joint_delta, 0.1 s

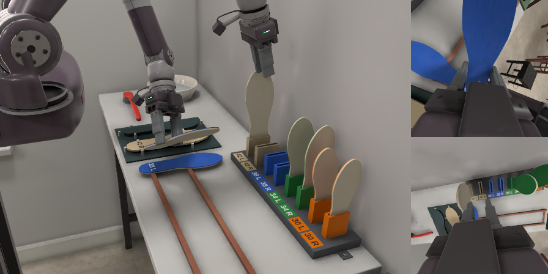R joints -11 34 13 78 -4 40 14, 580 -94 293, 26 1 -97, 0 -100 -1, 28. L joints -19 15 78 69 78 39 -111, 343 -52 117, -8 -62 -78, -84 -38 39, 51. Torso joints 803. Base. Camera 118 -947 598, 30 84 -46, 94 -34 0

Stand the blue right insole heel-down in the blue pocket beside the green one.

R509493506511520487477506 L527468548480563521362495 B500500500
